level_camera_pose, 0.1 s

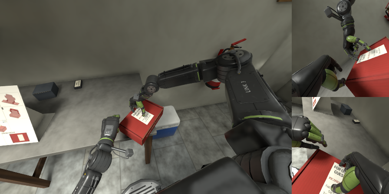R -50 528 391, 6 96 -27, -81 21 55, 42, tips 15 2 124, 17 76 125, 6 43 75, -10 40 66, -21 39 59. L -149 522 325, -2 73 68, -5 68 -73, 11, tips 13 -29 124, 15 -67 126, 6 -43 74, -10 -40 66, -21 -39 59. Base. Camera 623, 0 72 70, 100 0 0
R487632348506596473419521555042t500500500i500500500m500500500r500500500l500500500 L463631331498573568495568427011t500500500i500500500m500500500r500500500l500500500 B500500500

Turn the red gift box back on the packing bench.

R487633354508596473420522556045i494507501l499500500 L462633331497574567495567426035t495524500l501501499
